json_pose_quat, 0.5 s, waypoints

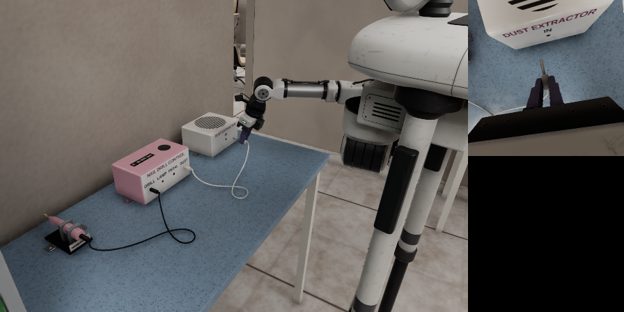R 740 -132 78, 33 5 -94, 17 -99 1, 13. Base. Camera -17 759 648, 59 -65 -48, -74 -67 0
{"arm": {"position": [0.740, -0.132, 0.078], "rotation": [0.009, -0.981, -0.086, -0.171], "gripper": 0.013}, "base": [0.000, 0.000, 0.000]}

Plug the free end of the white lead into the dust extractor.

{"arm": {"position": [0.776, -0.152, 0.053], "rotation": [0.010, -0.981, -0.085, -0.171], "gripper": 0.000}}
